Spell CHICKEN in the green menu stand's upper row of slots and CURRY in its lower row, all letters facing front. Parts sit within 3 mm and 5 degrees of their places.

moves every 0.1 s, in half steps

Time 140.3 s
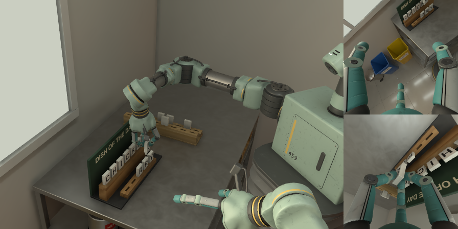C533 R488698507513597519405506532010t500482647i509506645m493506646e522643554 L531656389441565549561495579142t500582647i571459647m429459647e610659325

R466558451499528498500
R460586461
R461604477498504501500
R467604493t500506498i500497499m502495498
R476584504
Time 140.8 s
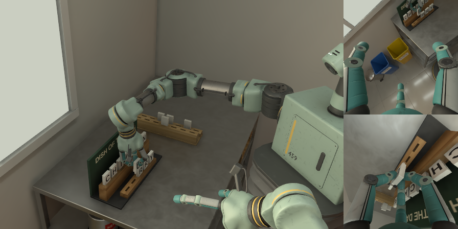C533 R480716500516597517411508544010t500482647i509506645m493506646e517653543 L530656389441565549561495579142t500582647i571459647m429459647e610659325

R485556507
R493528504
R499510503e499518491
R503502501
hold
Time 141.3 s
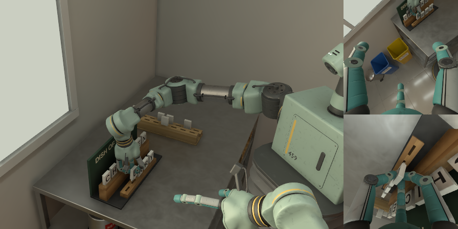C533 R477724501516597516410507544010t500482647i509506645m493506646e517659542 L531656389441564549561495579142t500582647i571459647m429459647e610658325

hold
hold
R503498501
R503504501498500501500
R504508502497500502500
R505510504492500503500
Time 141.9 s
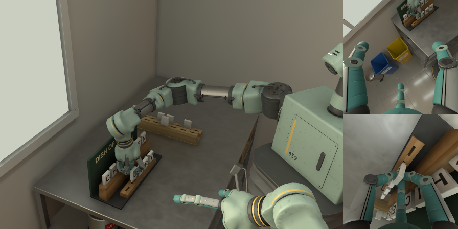C533 R477725501515598515410507543010t500482647i509506645m493506646e518660542 L531656389441564549561495579142t500582647i571459647m429459647e610659325

R503508505492500503500
R504506507
R507504507
R506504501504500499500
R501504494513500494500
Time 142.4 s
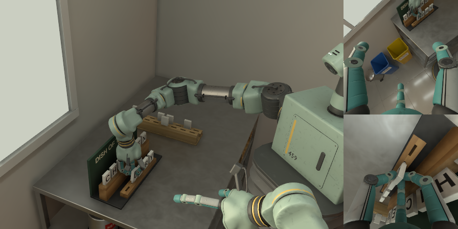C533 R478728502514598514410507543010t500482647i509506645m493506646e519661545 L531656389441564549561495579142t500582647i571459647m429459647e610659325

R498506489519500492500
R497504488519500492500
R498506489516500495500
R500504493509500496500t500507497i501497500
R502506496
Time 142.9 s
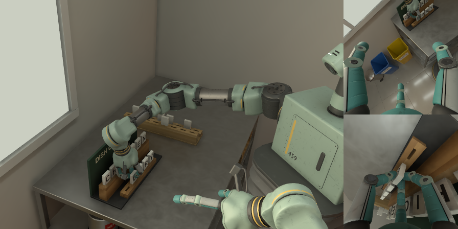C533 R477729500519595525411507544010t500482647i510506645m493506646e515661535 L530656389441564549561495579142t500582647i571459647m429459647e610659325

hold
hold
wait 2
Rt500505498m501497499
R503496498t500501500i500499500m500499500
Rt500499500i501501500m499500500
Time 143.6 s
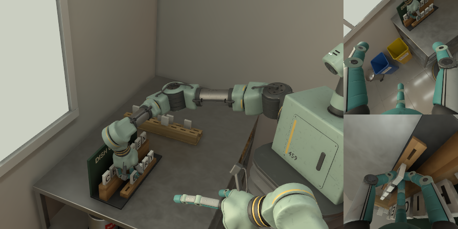C533 R477730500520595525411507544010t500482647i509506645m492506646e515661535 L531656389441564549561495579142t500582647i571459647m429459647e610659325

R504492499t500498500i502501500m498501500
R504478499t500497499i504502500m497502499
R504460499500498500500t500496500i506503501m495503500
R512434497500490500500t500496500i507503501m491504501
R520412494501482502500t500498500i506503501m491504501
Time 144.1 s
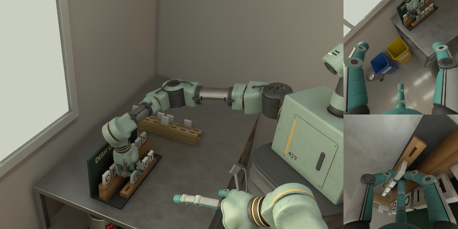C533 R477724500519595525410507543022t500477647i515509646m487509646e515658536 L530656389441564549561495579142t500582647i571459647m429459647e610659325

R527394497501470502500i506503501m492503501
R530386502501464502500m495502500
R525392517501458502500
R519404533501456502500
R507424555501456502500
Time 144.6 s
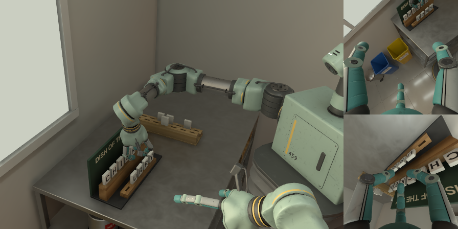C533 R482701502509595529401505516032t500476647i520512647m479512647e516644543 L531656389441564549561495579142t500582647i571459647m429459647e610659325

R499442575501456502500
R487462594501458502500
R480478609502458503500
R476492618502460503500
R477502622502460503500
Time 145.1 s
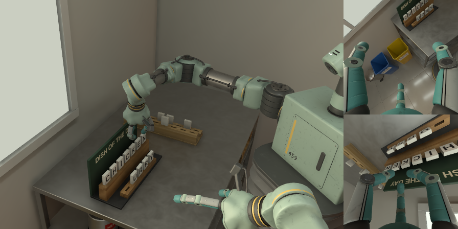C533 R479694522497595531401503483032t500476647i521512647m479512647e525644558 L531656389441564549561495579142t500582647i571459647m429459647e610659325

R481506625501460502500
R489508626501460502500
R501506626502458503500
R512506626502458503500
R527506623502456503500
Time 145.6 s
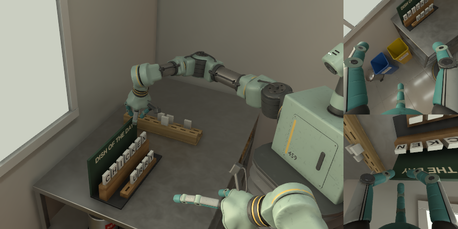C533 R477696551487595529411502454032t500476647i521512647m479512647e542645575 L530656389441564549561495579142t500582647i571459647m429459647e610659325

R540506620502456503500
R554506615502456503500
R563506612502458503500
R573506605501460502500
R580506598501460502500
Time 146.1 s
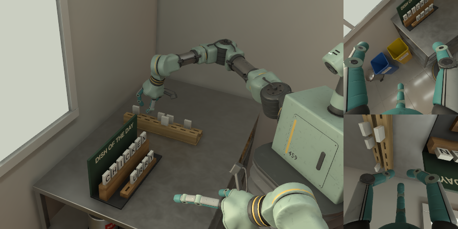C533 R486698574477594525428501431032t500476647i521512647m479512647e567636589 L531656389441564549561495579142t500582647i571459647m429459647e610659325

R584510596501460502500e619472532
R583514591499458503500e619486525
R579522585499456503500e607502518
R571530576501458502500e594514513
R561546565501470502500
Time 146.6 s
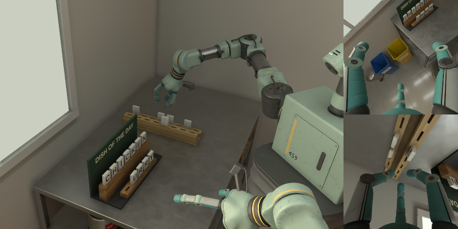C533 R505702596468593516456500410032t500476647i521512647m479512647e593633594 L531656389441564549561495579142t500582647i571459647m429459647e610659325

R550560555
R535558535
R518544517
R508526505
hold
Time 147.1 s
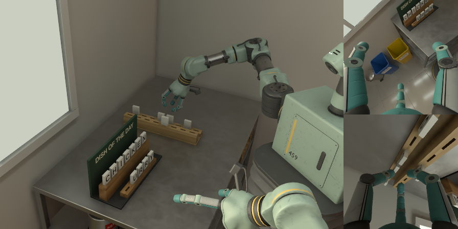C533 R512714603466593514462500407032t500476647i521512647m479512647e599636595 L530656389441565549561495579142t500582647i571459647m429459647e610659325

hold
R504498499
hold
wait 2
R502518499
R502540499e484520501
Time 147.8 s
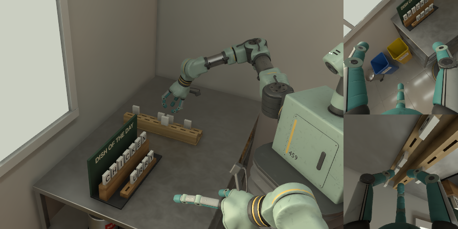C533 R512717604467593514462500407032t500476647i521512647m479512647e598636595 L531656389441564549561495579142t500582647i571459647m429459647e610659325

R502556499e484526501
R502556499t500505500i496497500m504498500e481524500
R502552499i495497500m504497500e481522500
R503542498t500505500i495497500m504497500
R503530498t500505500i495497500m505497500
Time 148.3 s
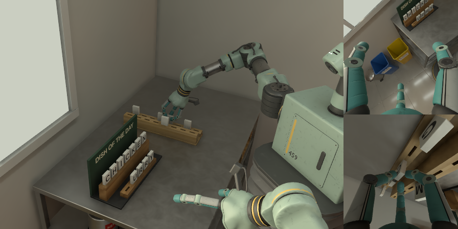C533 R512729604466593514462500407022t500481647i516509647m483510647e595641595 L530656389441565549561495579142t500582647i571459647m429459647e610659325

R503520498t500505500i495497500m505497500
R503510501t500503500i495497500m505497500
R503504501t500500499i500500499m505497499
Ri501500499m505496499
Rt500500499m505496499
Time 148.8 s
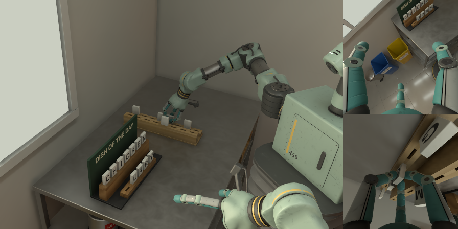C533 R512731604466593514462500407015t500482647i513508646m489507647e594642595 L531656389441564549561495579142t500582647i571459647m429459647e610659325

Rm505497500
Ri500499500m501499499
Rt500505498i495497498m504496497
Rt500506498i494496497m505495496
R503496498
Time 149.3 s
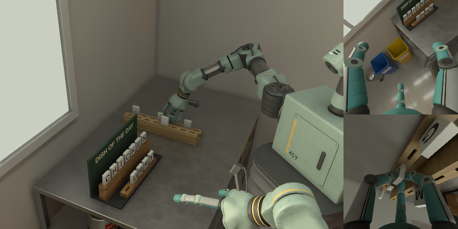C533 R512731604466593514462500407012t500482646i511507645m491507647e594642595 L531656389441565549561495579142t500582647i571459647m429459647e610659325

R503490498500502500500i497497498
R503478498
R502462499500504500500m504495497
R501436494500514500500
R497412485497526499500e502470499
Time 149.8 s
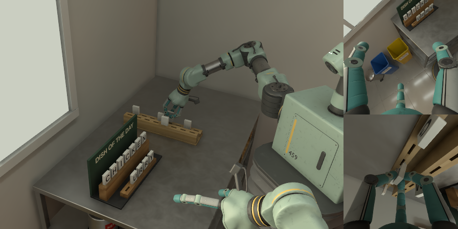C533 R512724603468593516457500410011t500482647i510507645m491506646e595640595 L531656389441565549561495579142t500582647i571459647m429459647e610659325

R493398471496538498500i499497499m503494497e496464498
R488398455498542497500e478462495
R484412439498546497500i497497498m505496497e460464493
R479426423498546497500e441470490
R473442408498546497500e426482489
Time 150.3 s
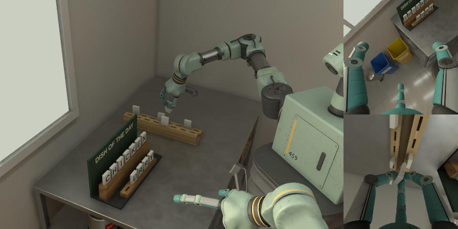C533 R508704591476594523430500429010t500482647i510506645m492506646e590632594 L530656389441565549561495579142t500582647i571459647m429459647e610659325

R470456395498546497500
R465470384498546497500
R465480377496546498500
R463484374496544498500
R464484371496544498500i498498499m503495498
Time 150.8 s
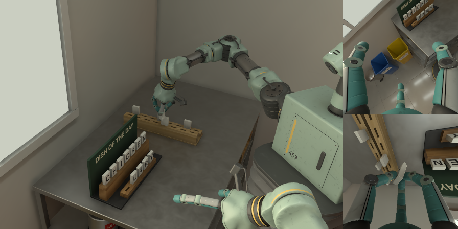C533 R500699565487595527410501456010t500482647i510506645m493506646e568633589 L530656389441565549561495579142t500582647i571459647m429459647e610659325

R462484372498544497500
R463484374498544497500
R463486374498544497500
R463484374499544498500
R462484372499544498500e391528402
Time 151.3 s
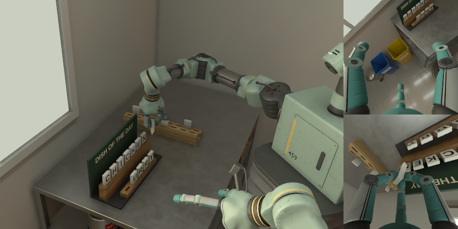C533 R492697540499596527401503485010t500482647i510506645m493506646e541648574 L530656389441565549561495579142t500582647i571459647m429459647e610659325

R462482372499544498500e399490399
R463482374499544498500e410468399
R464484375499544498500e418456396
R465490380497544499500i498497499m502494498e429458394 Le498496501
R465500387496546498500
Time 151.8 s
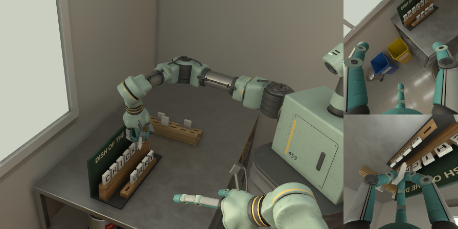C533 R482694509511596524403505522010t500482647i510506645m492506646e521642552 L530656389441565549561495579142t500582647i571459647m429459647e610658325

R468520399496544498500
R468538411496542498500i498498499m504496498
R472568428497528499500
R473592441
R479608464
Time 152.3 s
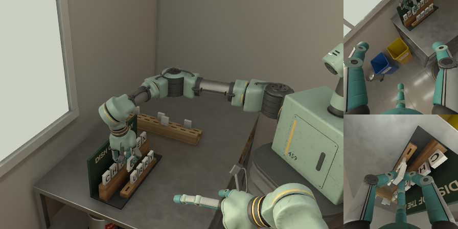C533 R475705493518596520410507543010t500482647i509506645m493506646e513646534 L531656389441564549561495579142t500582647i571459647m429459647e610658325

R485608481
R492586495e499564472
R496558501e502550482
R499530503e501530487
R501512502
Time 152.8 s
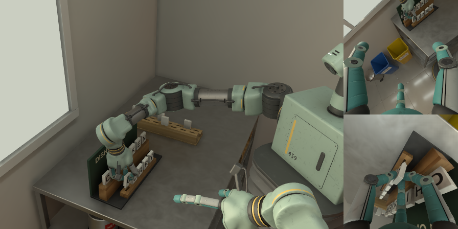C533 R472723490517597519410507543010t500482647i509506645m493506646e512658529 L531656389441564549561495579142t500582647i571459647m429459647e610658325

hold
hold
hold
R503500501
R503504501502502499500
R503508501503502498500
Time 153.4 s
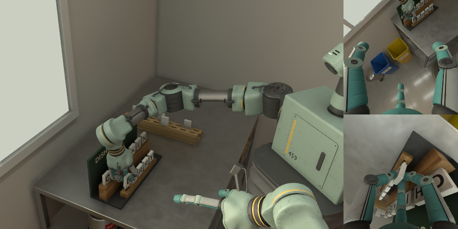C533 R472725490517597520410507544010t500482647i509506645m493506646e512659529 L531656389441564549561495579142t500582647i571459647m429459647e610658325

R504510499501502497500
R504510502497500499500
R505508504495500503500
R505506508495500503500
R507504507
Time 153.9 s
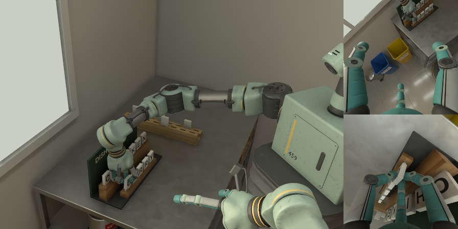C533 R473727491517597518411508544010t500482647i509506645m493506646e513661529 L531656389441564549561495579142t500582647i571459647m429459647e610658325

R505504504505500497500
R502504496513500494500
R498506489521500491500
R497506488519500492500
R498506489516500495500
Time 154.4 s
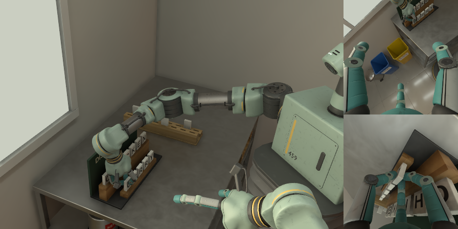C533 R472729490522594527411508545010t500482647i509506645m493506646e511661522 L530656389441564549561495579142t500582647i571459647m429459647e610658325

R501506494
R502504496504500499500
R503502501
R503502501
hold
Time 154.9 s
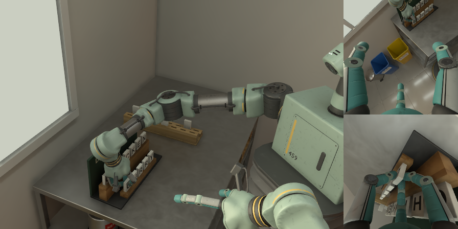C533 R472730490523593530411507545009t500482647i509506645m493506646e511662518 L531656389441564549561495579142t500582647i571459647m429459647e610658325

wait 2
Rm503495497
R504500499t500502499i500499500m501498499
R504498499t500499500i501500500m499500500
Rt500498500i502501500m498501500
R504494499t500497500i503502500m497501500
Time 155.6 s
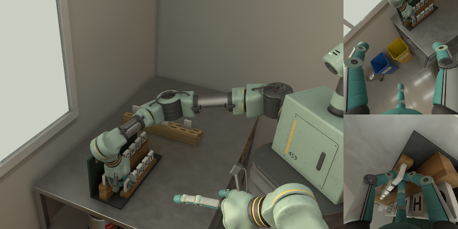C533 R472730489523593530411507545011t500480647i509507645m492507646e511662518 L531656389441564549561495579142t500582647i571459647m429459647e610658325

R504478499t500497500i504502500m496502500
R507460500498500501500t500495500i506503501m491505501
R523440495493500507500t500499500i506503502m491504501
R545430488487500516500i506502502
R566422484479500526500
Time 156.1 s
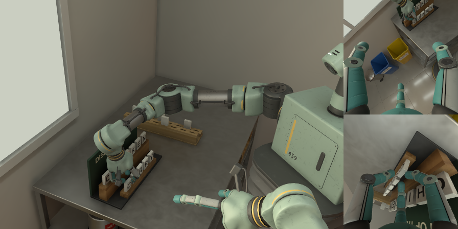C533 R475722488519594527411505545026t500477647i516510646m483511647e511656525 L530656389441564549561495579142t500582647i571459647m429459647e610658325

R578422485475500531500t500498500i505502501m496502500
R584424490473500532500t500489500i511506500m489506500
R588426495474500529500t500485500i514508500m486507500
R598432511474500529500
R602438524474500529500
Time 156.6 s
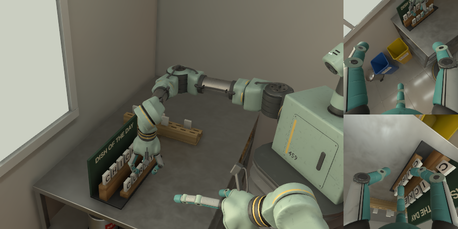C533 R492706486495600508411492545054t500464647i530517647m470518647e519648547 L531656389441564549561495579142t500582647i571459647m429459647e610658325

R596452538475500528500
R583466539477500527500
R562484533485500517500
R544496524491500508500
R524502511
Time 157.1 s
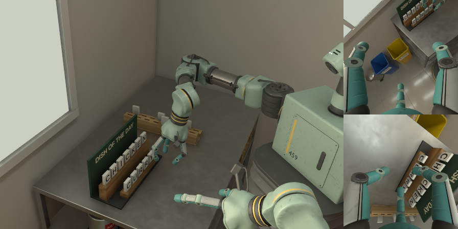C533 R509699493477597494413483547059t500462647i532519647m467519647e531646565 L531656389441564549561495579142t500582647i571459647m429459647e610658325

R509502503500500500500
R504500499
hold
hold
hold
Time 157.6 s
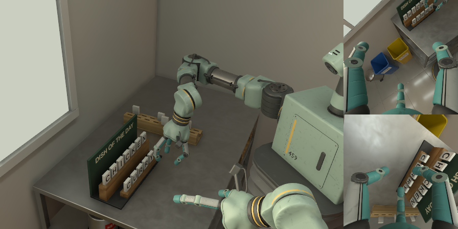C533 R510700493477597494413483547059t500462647i532519647m467519647e532646566 L530656389441564549561495579142t500582647i571459647m429459647e610658325

hold
hold
R503498501
hold
hold
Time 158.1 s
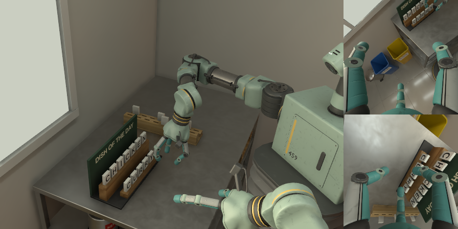C533 R510700493477597494413483547059t500462647i532519647m467519647e532646566 L531656389441564549561495579142t500582647i571459647m429459647e610658325

hold
hold
hold
hold
hold
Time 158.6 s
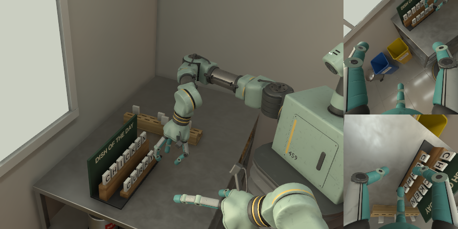C533 R510700493477597494413483547059t500462647i532519647m467519647e532646566 L531656389441564549561495579142t500582647i571459647m429459647e610658325

done
